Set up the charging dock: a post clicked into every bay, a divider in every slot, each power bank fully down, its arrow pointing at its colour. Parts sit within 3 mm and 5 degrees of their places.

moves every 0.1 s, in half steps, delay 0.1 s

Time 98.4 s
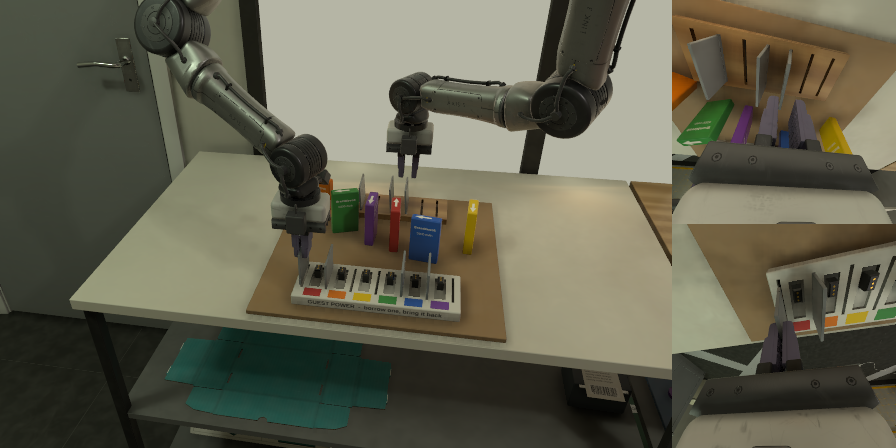C533 R484652461500600500599500483003e429563503 L539648529500600500599500483017e595584472

hold
hold
hold
hold
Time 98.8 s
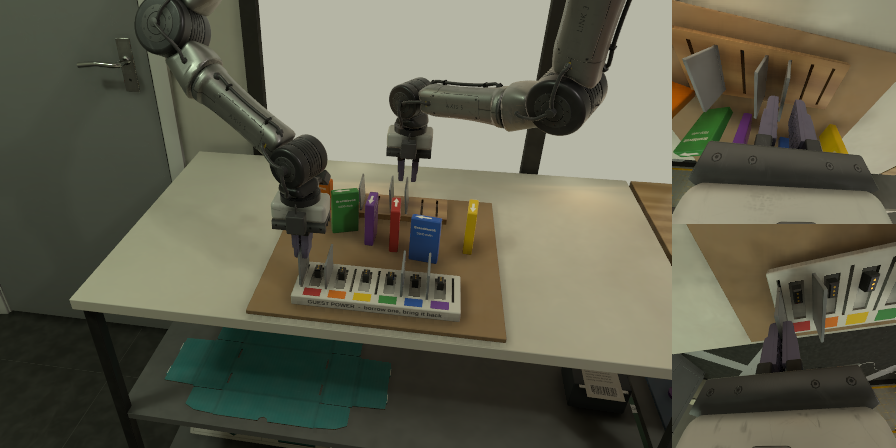C533 R484653461500600500599500483003e429563503 L539651530500600500599500483017e594584473

R501502504 L500512500
R502504509 L498524500
R502506509 L498532500
R499506504 L500530498
R498508500 L504524499
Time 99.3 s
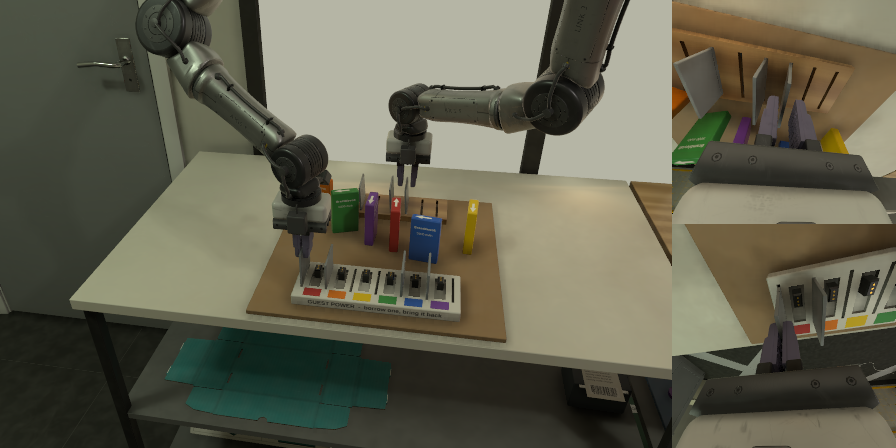C533 R485653462500600500599500483003e430563504 L539655530500600500599500483017e593584474

R498510500 L506516499500500500483
R502508500 L504508501
R504504503
R502506500
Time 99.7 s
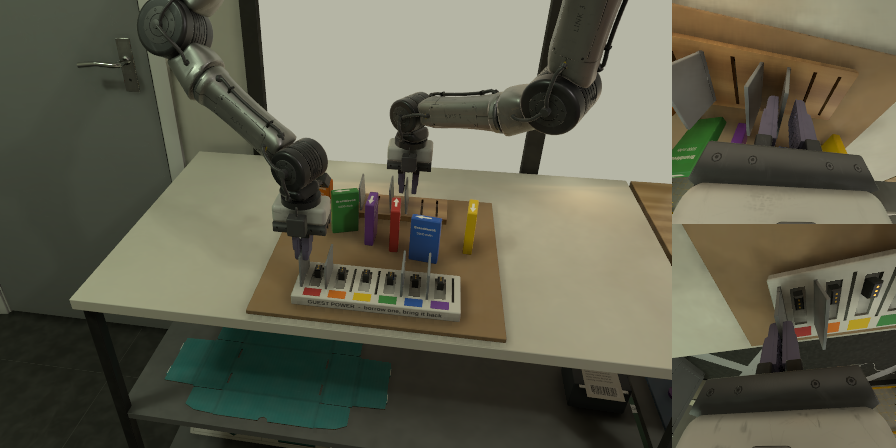C533 R484655462500600500599500483003e430564504 L540659530500600500599500483013e592584474

R500510500
hold
hold
hold
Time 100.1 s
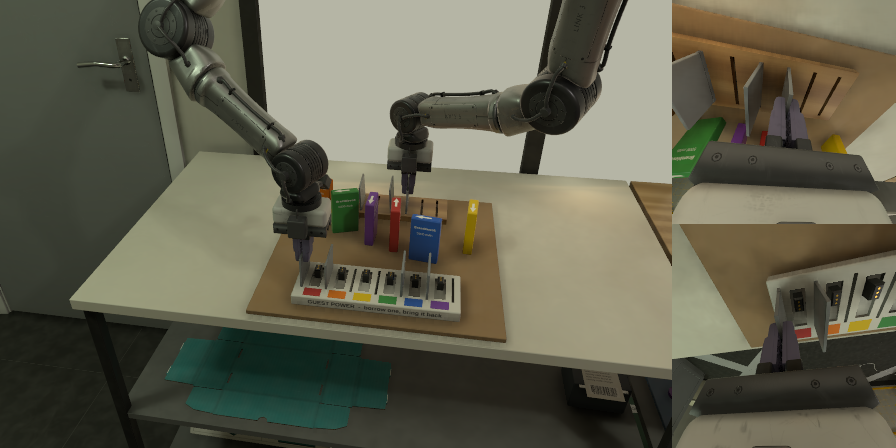C533 R485656462500600500599500483003e431564504 L540659530500600500599500483003e592584474

R500508500
R500514500
R500520500
R500522500
hold
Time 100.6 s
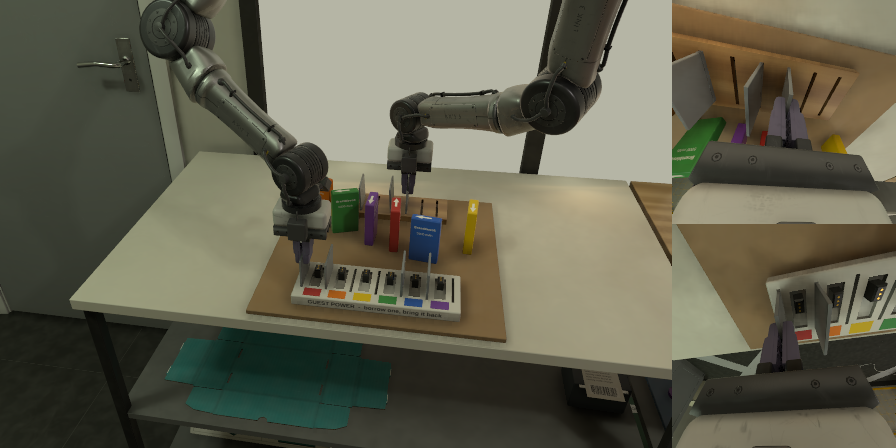C533 R485657462500600500599500483003e431565503 L540659530500600500599500483003e592584474

R500510500
L502500498
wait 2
R500506500500500500514 L500486500
R500502500 L503470496
